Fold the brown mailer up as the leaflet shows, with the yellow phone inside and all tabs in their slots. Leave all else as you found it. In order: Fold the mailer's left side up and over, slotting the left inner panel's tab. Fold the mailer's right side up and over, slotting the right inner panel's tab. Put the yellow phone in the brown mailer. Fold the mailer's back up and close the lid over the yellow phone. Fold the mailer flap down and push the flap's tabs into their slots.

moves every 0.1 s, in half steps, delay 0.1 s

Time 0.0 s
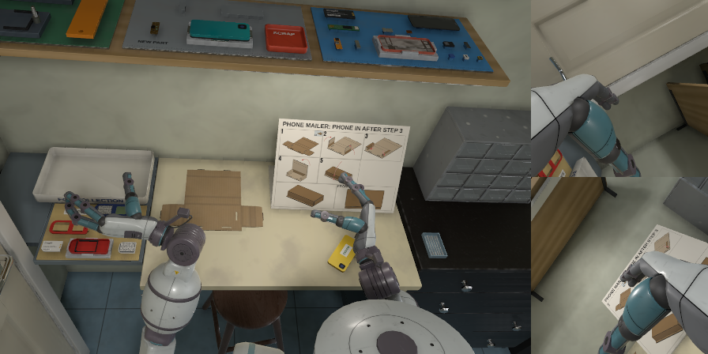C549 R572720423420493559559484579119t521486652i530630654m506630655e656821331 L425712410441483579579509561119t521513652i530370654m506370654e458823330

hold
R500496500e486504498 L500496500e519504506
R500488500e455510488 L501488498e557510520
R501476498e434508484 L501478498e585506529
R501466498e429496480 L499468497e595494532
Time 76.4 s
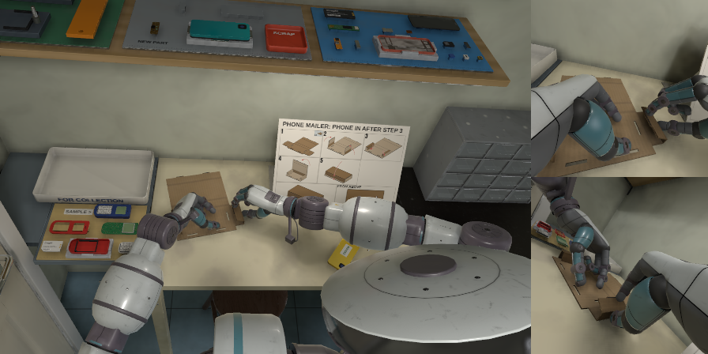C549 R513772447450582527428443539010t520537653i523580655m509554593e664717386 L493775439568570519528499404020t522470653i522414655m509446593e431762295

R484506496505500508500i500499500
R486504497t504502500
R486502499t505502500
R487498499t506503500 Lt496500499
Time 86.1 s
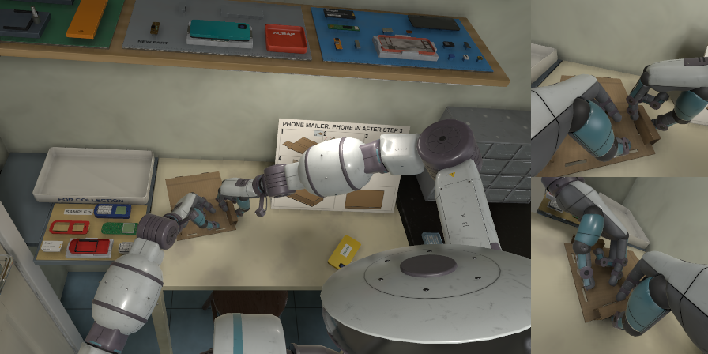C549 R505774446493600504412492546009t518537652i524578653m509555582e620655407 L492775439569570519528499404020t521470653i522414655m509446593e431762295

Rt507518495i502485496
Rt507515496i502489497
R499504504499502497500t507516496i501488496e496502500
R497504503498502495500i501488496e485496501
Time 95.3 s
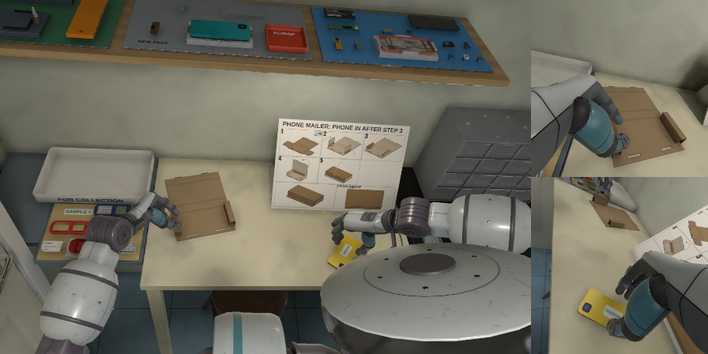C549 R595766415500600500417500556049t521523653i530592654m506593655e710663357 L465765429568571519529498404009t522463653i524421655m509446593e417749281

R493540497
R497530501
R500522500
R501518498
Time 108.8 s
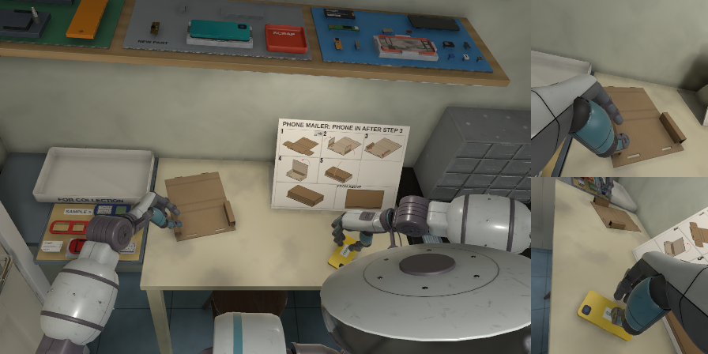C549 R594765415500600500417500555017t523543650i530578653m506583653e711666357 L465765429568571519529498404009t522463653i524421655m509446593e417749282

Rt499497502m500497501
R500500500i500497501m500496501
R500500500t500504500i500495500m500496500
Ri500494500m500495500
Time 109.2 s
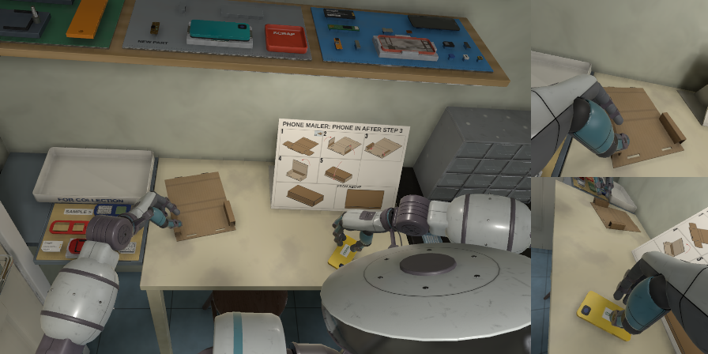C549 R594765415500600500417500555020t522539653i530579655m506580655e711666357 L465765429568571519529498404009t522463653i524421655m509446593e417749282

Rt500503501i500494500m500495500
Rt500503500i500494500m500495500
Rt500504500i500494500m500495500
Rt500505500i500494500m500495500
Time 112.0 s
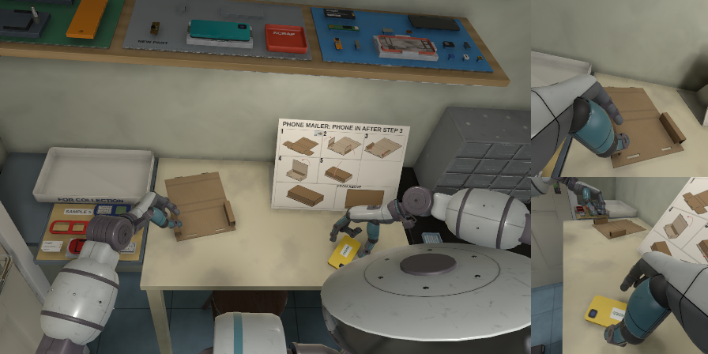C549 R595769416475589461416500554048t521512653i521606655m508555592e710676358 L465765429568571519529498404009t522463653i524421655m509446593e417749282

R505508504480500514500t500499500i500500499m500500501
R505508504480500514500i500502500
R503512503480500514500m500500502
R503510503480500514500
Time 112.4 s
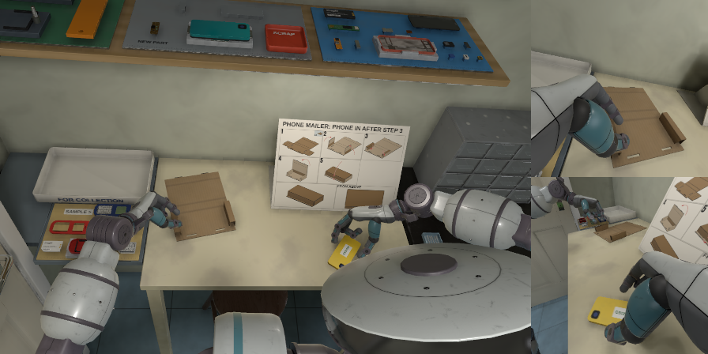C549 R596770416467579449416500555046t521513653i522604655m508555593e709682359 L465765429568571519529498404009t522463653i524421655m509446593e417748282

R503510503482500512500
R502506501489500506500
R500502500
hold
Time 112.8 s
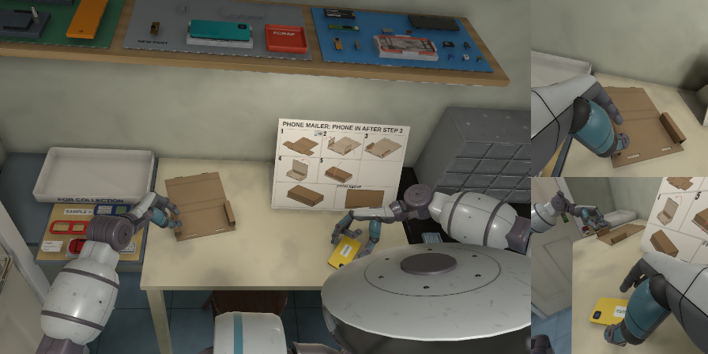C549 R596771417462571441416500555047t521512653i522604655m508555593e707688360 L465765429568571519529498404009t522463653i524421655m509446593e417749282

hold
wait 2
R502500501
hold
hold
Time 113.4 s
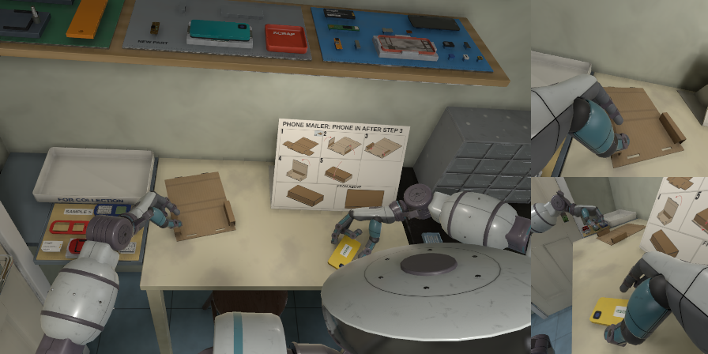C549 R596771417462571441416500555047t521512653i522604655m508555593e707688360 L465765429568571519529498404009t522463653i524421655m509446593e417749282

R500502500
hold
hold
R497510501499500502500
R498520499501502503500
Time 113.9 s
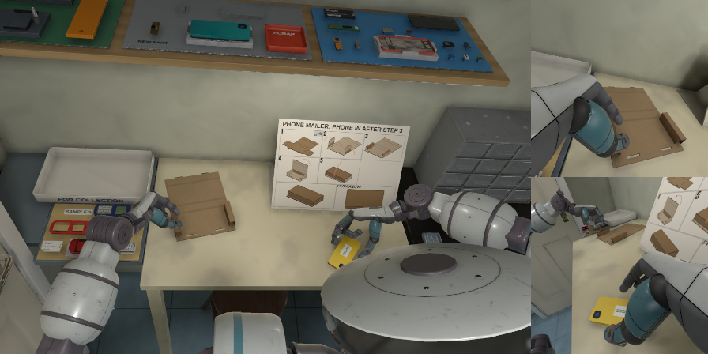C549 R596771417462571441416500555047t521512653i522604655m508555593e707688360 L465765429568571519529498404009t522463653i524421655m509446593e417749282

R498526499e497508503
R500522500
R500518500
R501516498
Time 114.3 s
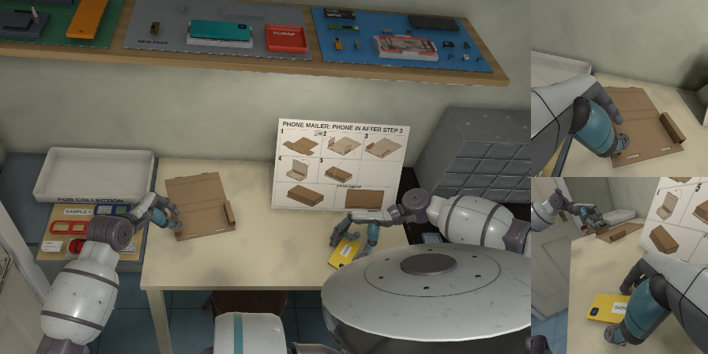C549 R596775417460571441417499555048t522511653i522604655m508555593e706690361 L465765429568571519529498404009t522463653i524421655m509446593e417749282

R500516496
Rt497501500i498501500
Rt496501500
hold
R500514496t496503500i498500500
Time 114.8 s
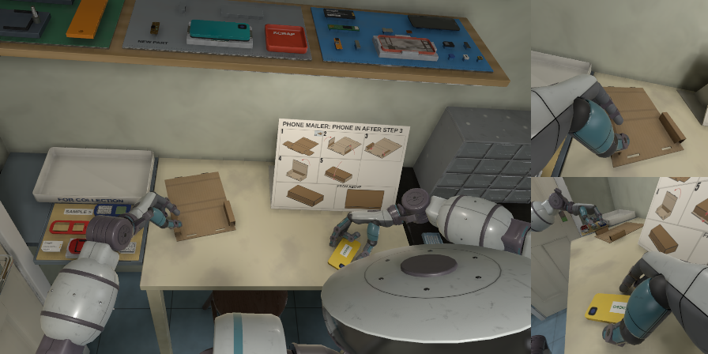C549 R596776417460571441417499555048t524511653i523604655m508555593e706690361 L465765429568571519529498404009t522463653i524421655m509446593e417749282

R500510496t497506500i499496500
R500508496
hold
R500506496t497505500
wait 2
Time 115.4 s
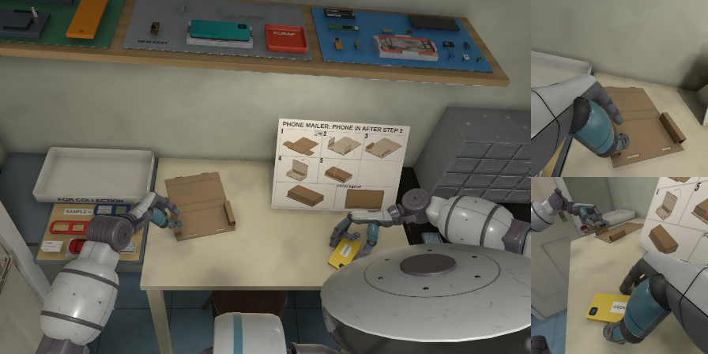C549 R596776417460571442417499555044t524514654i522603655m508555593e706690360 L465765429568571519529498404009t522463653i524421655m509446593e417749282

Rt497504500i499496500
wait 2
Rt498504499
hold
Rt498504500
Rt498504500i499496499
R501504498502500501500
R501502498503500503500t498504500i500495500
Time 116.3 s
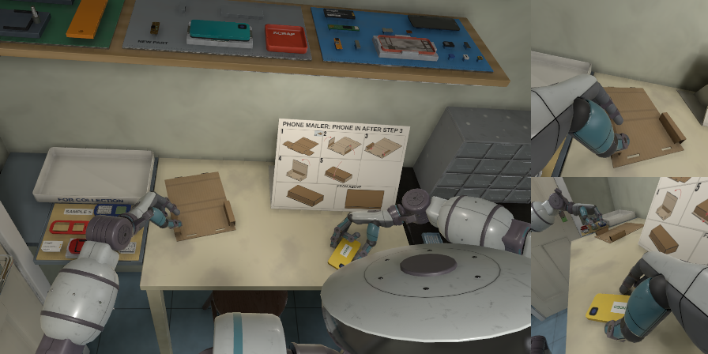C549 R596776417460571442417499555038t524519653i522600655m508555593e706690360 L465765429568571519529498404009t522463653i524421655m509446593e417749282

Ri500495500
Ri500495500
Rt498504500i500501500
Rt498502500i500498500
Rt498509499i501491499m500500498
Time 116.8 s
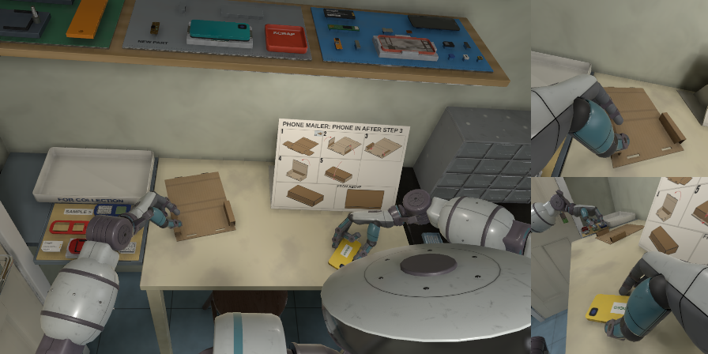C549 R596775417459571442417497555035t524520654i521596655m508555593e707691360 L465765429568571519529498404009t522463653i524421655m509446593e417749282

Rt499516497i502484497m500499496
Rt499518496i502483497
Rm500500496
Rt498509499i500494500m500500496
Rt497506499i500493499m500500496
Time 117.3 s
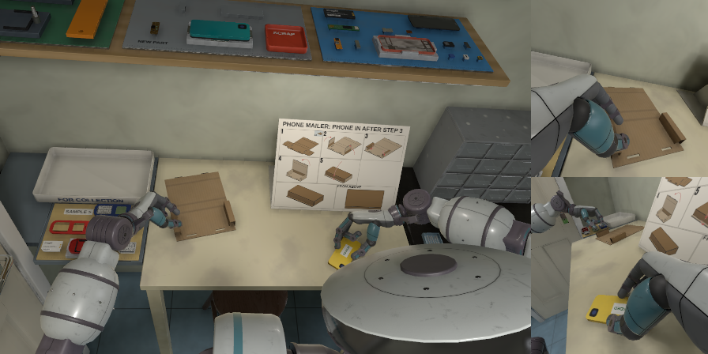C549 R596775417459571443417497555020t525530652i523587653m508554588e707691360 L465764429568571519529498404009t522463653i524421655m509446593e417749282

Ri501493499m500500496
Rt498508499i501492499m500500496
Rt498509498i501491498m500501497
R501506498
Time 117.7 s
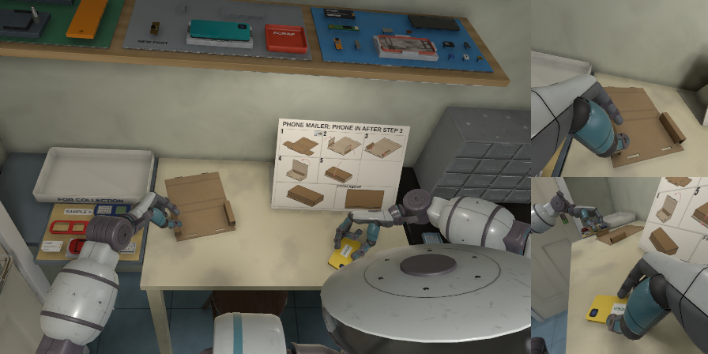C549 R596775417459571443417497555020t525530652i523586654m508554583e707691360 L465765429568571519529498404009t522463653i524421655m509446593e417749282

R501504498t497510498i501489498m500501498
hold
R501502498
hold
R500502500
Rm500501499
R500500500
hold
R500498500
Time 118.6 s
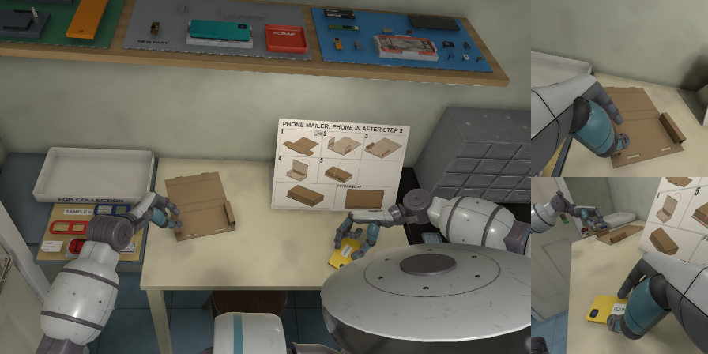C549 R596775417459571442417497555021t524530652i522586654m508556579e707690359 L465765429568571519529498404009t522463653i524421655m509446593e417749282

R500494500
R500492500
R500488500t500505499i501495499
R500486500t500501500i500499500m500500499
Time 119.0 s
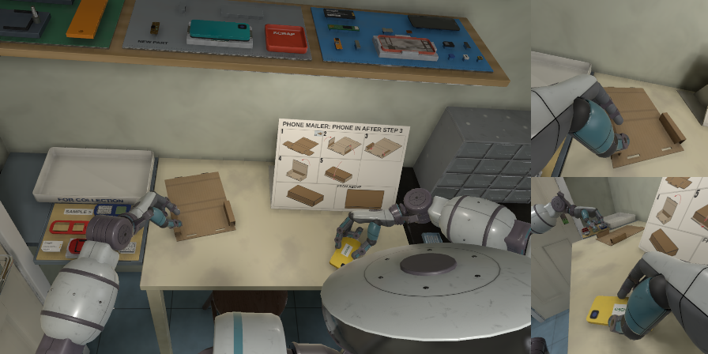C549 R596773417459571443417497555021t521530652i522586654m508556579e707690359 L465765429568571519529498404009t522463653i524421655m509446593e417749282

R500490500
R500496500i500498499
Rt500509499i501491499
Rt501511498i502490498
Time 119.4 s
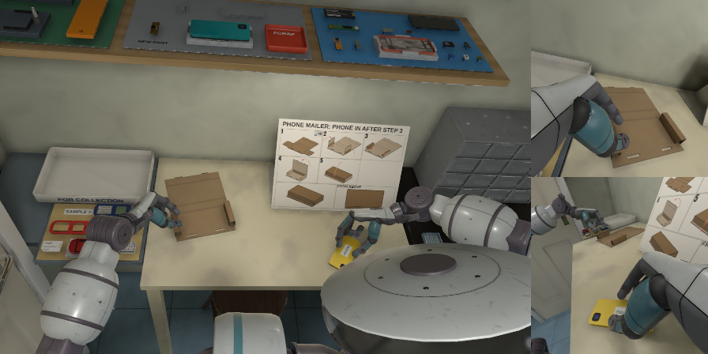C549 R596772417459571443417497555019t522531652i523584654m508556578e708689359 L465765429568571519529498404009t522463653i524421655m509446593e417749282

Rt500499501i500503501m500498515
Rt499498502i499504502
Rt499499502i499501502
Rt500504500
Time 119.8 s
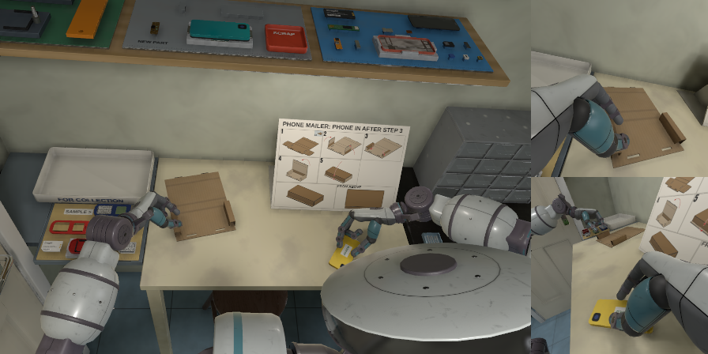C549 R596772417459571443417497555014t521534653i523583655m509554592e708689359 L465765429568571519529498404009t522463653i524421655m509446593e417749282

Rt500506500i501494500
Rt500506500i501494500
Ri501494500
Rt500504500i501494500
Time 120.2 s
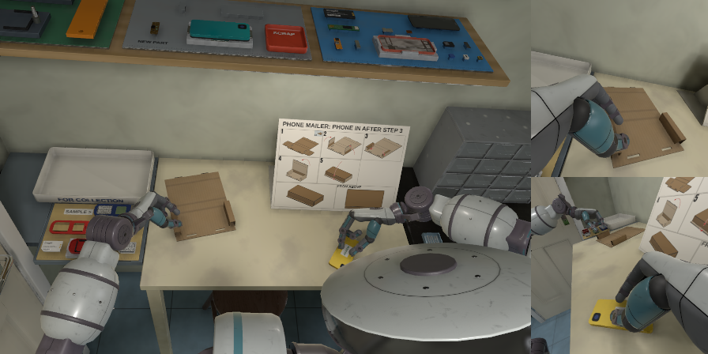C549 R596772417459571443417497555004t521541653i524576655m509554593e708689359 L465765429568571519529498404009t522463653i524421655m509446593e417749282

Rt500505500i501494500
Rt500505500i500494500
Rt500505500i500494500
R500496500t500505500
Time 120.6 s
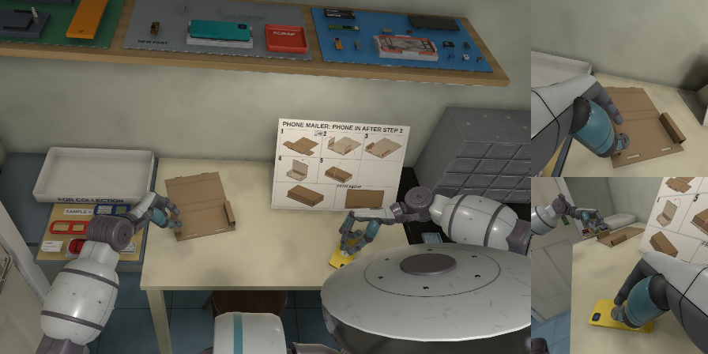C549 R596772417459571443417497555000t522546653i524569656m509554593e708689359 L465765429568571519529498404009t522463653i524421655m509446593e417749282

R498476499t500502499
R500466500t501508497i502490497m500500498e505480498
R500476500t501514495i503484494m500499496
Rt501512496i502487495
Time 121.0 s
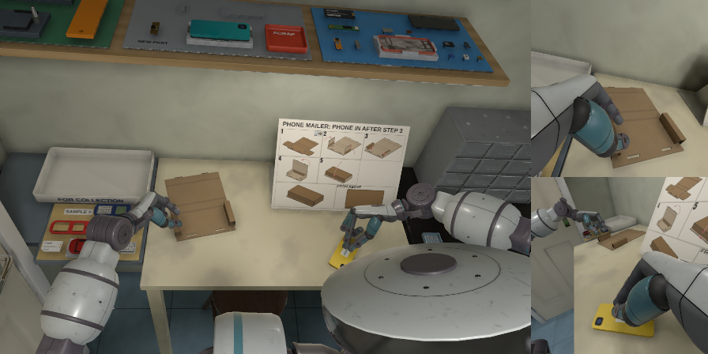C549 R596767417459571443417497555000t522549653i525565655m509554592e708687358 L465764429568571519529498404009t522463653i524421655m509446593e417749282

Rt500504499i500496499m500500496
Rt500502499i500498499m500500496
R500500500i501497499m500500496 L500500500
R498496499t500502499i501499499m500501497
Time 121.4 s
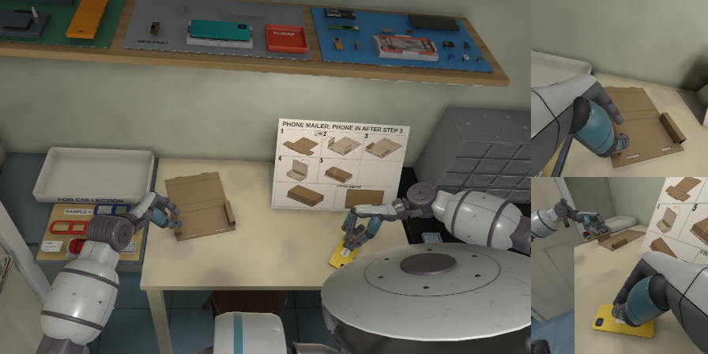C549 R596767417459571443417497555000t521548653i525564655m509554586e708687358 L465765429568571519529498404009t522463653i524421655m509446593e417749282

R498492499i500501500m500501501
Ri500501500m500500503
R500498500m500500503
hold
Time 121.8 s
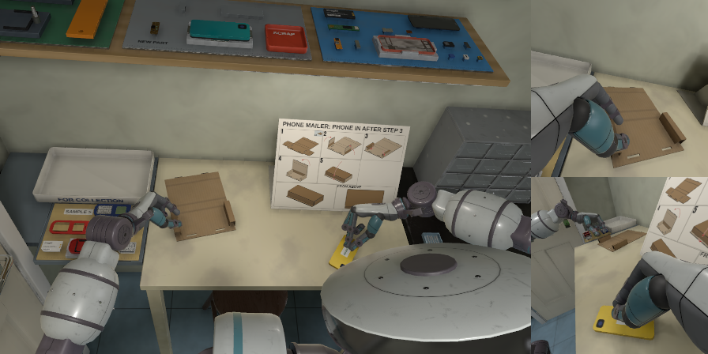C549 R595766417459571443417497555000t521547653i526563654m509554587e709686358 L465765429568571519529498404009t522463653i524421655m509446593e417749282

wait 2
Ri500502500
Rt500501499i500507501m500500501
Rt500489502i499518504m500499514
Rt499466504i500543504m498514544
Rt500453502i503555500m497549560
Rt501455497i505547495m498566548
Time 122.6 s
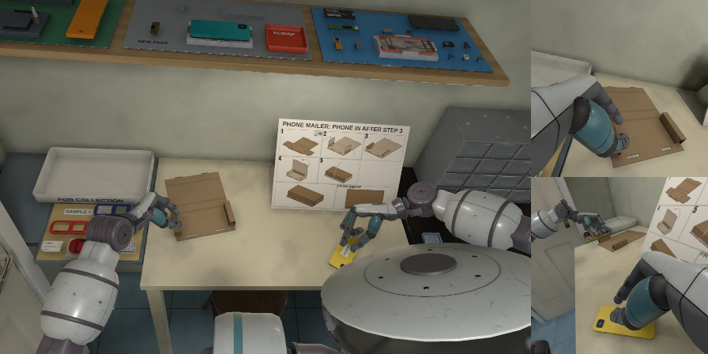C549 R595766417459571443417497555015t521533656i525583659m508554608e709686358 L465765429568571519529498404009t522463653i524421655m509446593e417749282

Rt501469494m500551519
Rt500484496i502512497
Rm500515499
hold
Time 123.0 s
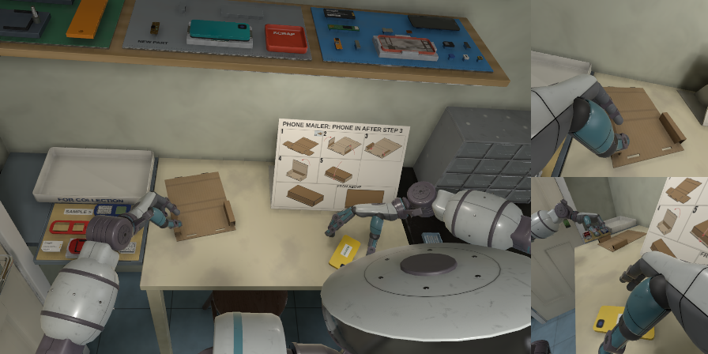C549 R595766417459571443417497555117t521487652i530629654m506619654e709686358 L465765429568571519529498404009t522463653i524421655m509446593e417749282

hold
R498500499506498496500t501504501i500493501m500492500
R499500497512498492500t500508502i500489501m500488500
R497500497517500489500t500510502i500488501m500488500
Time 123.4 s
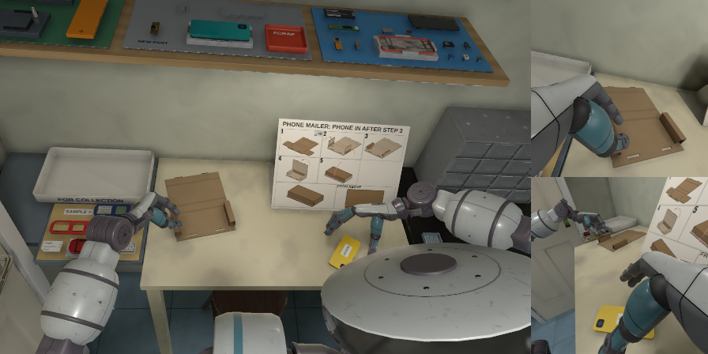C549 R595766416460572443416497555119t521486652i530628654m506627654e709686358 L465765429568571519529498404009t522463653i524421655m509446593e417749282

R497500497517500489500t500510501i500490500m500491500
R497500497517498489500t500511500i500490500m500491500
R498500499517498489500t500510500i500490500m500490500
R499502497515498489500t500509500i500490500m500489500
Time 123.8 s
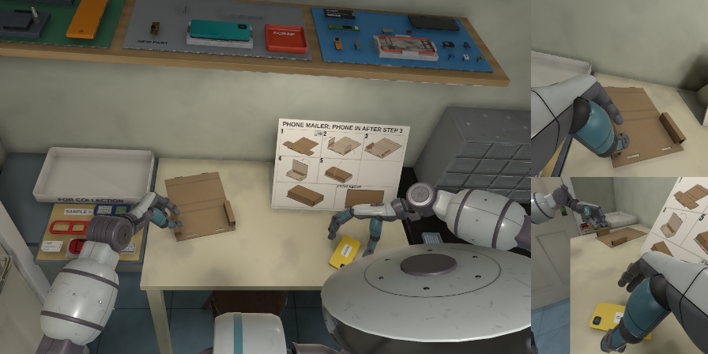C549 R595766416466581452416497554092t521500654i530612655m506612654e710682357 L465765429568571519529498404009t522463653i524421655m509446593e417749282

R497500497515500489500t500510500i500490500m500489500
R497502497517500489500t500510500i500489500m500490500e502472501
R497502497517498489500t500509500i500495500m500495500
R497502497517498489500t500509500i500496500m500496500
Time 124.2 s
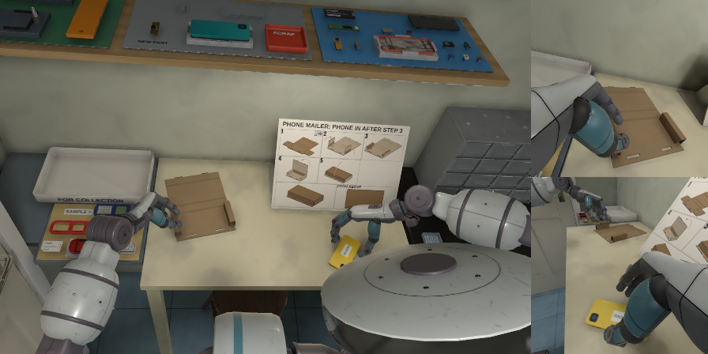C549 R595767416473589462415497553066t521512654i530599655m506598654e711678357 L465765429568571519529498404009t522463653i524421655m509446593e417749282

R497502497515500489500t500506499i500495499m500497499
R499500497515500489500t500498500i500499500m500499500
R499502497517498489500t500499500i500500501
R498502495517498489500t500504500i500498500m500499500
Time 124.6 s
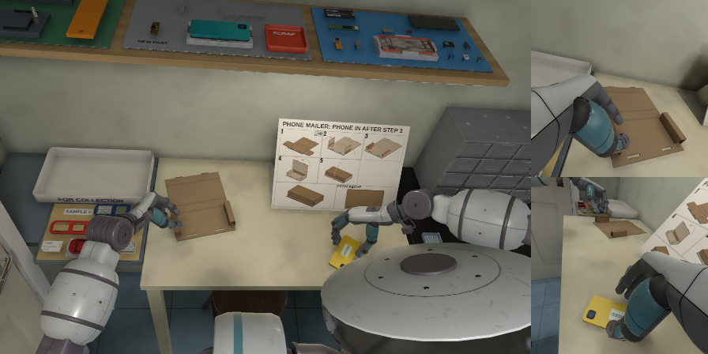C549 R595768416481594472415498553054t521520653i530594654m506594654e711673357 L465765429568571519529498404009t522463653i524421655m509446593e417749282

R497502497517498489500t501517498i500490499m500495499
R497502497515498489500t500502500i500501500m499500500
R495504496515498489500i500504500
R497502497518500488500m500503501
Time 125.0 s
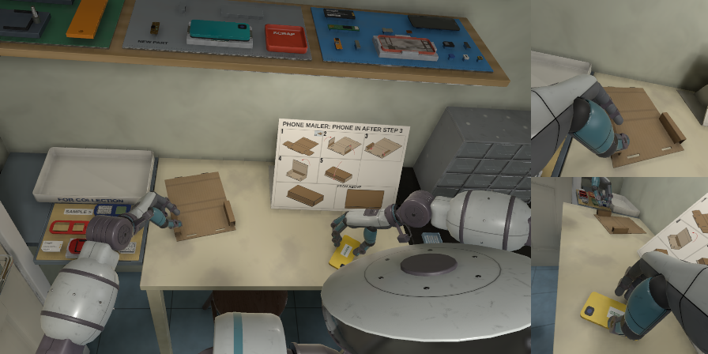C549 R594769416488598484414498551042t522528653i530589654m506592654e710668358 L465765429568571519529498404009t522463653i524421655m509446593e417749282

R498502495518500488500e504504495
R498504495515498489500
R497506497514498491500
R498510499511500494500
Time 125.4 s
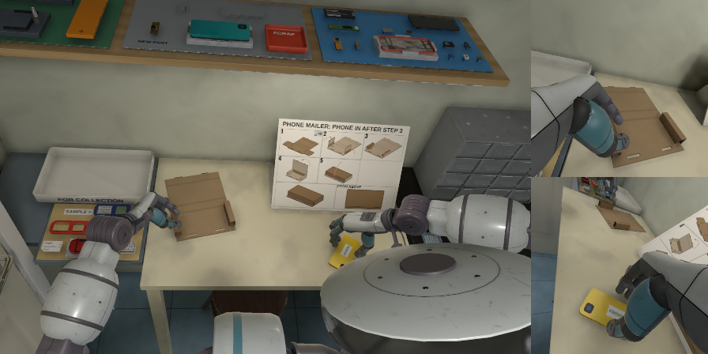C549 R594770415497600495414500551053t521522653i530595654m506595655e710668358 L465765429568571519529498404009t522463653i524421655m509446593e417749282

R500520500
R500522500
R500520500
R500516500
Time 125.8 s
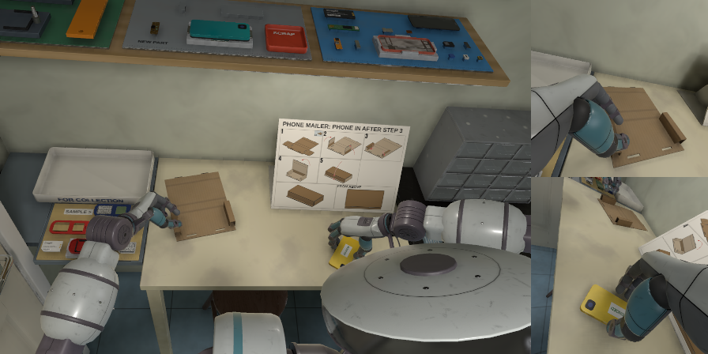C549 R594773415500600500414500551053t521521653i530595654m506595655e710670358 L465765429568571519529498404009t522463653i524421655m509446593e417749282

R500512500
R500510500
R500506500
hold
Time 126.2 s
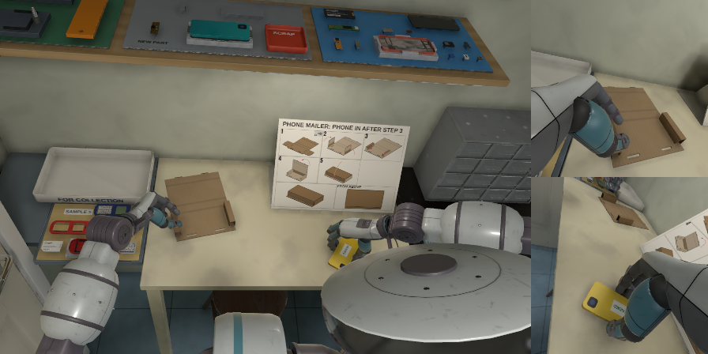C549 R594775415500600500414500551055t521520653i530595654m506595655e710672359 L465765429568571519529498404009t522463653i524421655m509446593e417749282

Rt501502500
R501504498500498500500i500499501
R501504492500494500500
R501502486500490500500t501503499m500499499
R501504477498484499500t501503500
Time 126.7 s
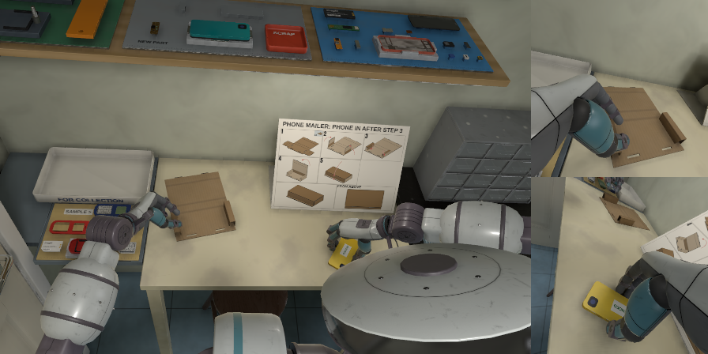C549 R594775415500600500413499549055t521520653i530596655m506596655e710671359 L465765429568571519529498404009t522463653i524421655m509446593e417749282

R500504468498478499500
R500504461500474500500t500503500i500498499m500498500e505498493
R500504455498470499500e509508488
R499504452498466499500i500497499e505510491
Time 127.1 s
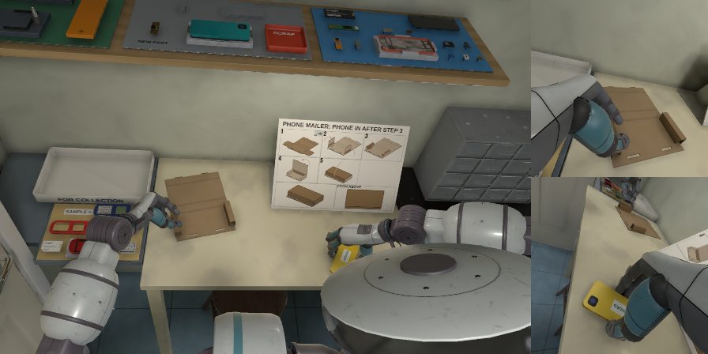C549 R594775409499600501407499536055t522521653i530596655m506595654e710670358 L465765429568571519529498404009t522463653i524421655m509446593e417749281

R499502452498466499500e505504493
R499502452498468499500e504502495
R500502455497470501500t501504500e501504496
R500502461497472501500
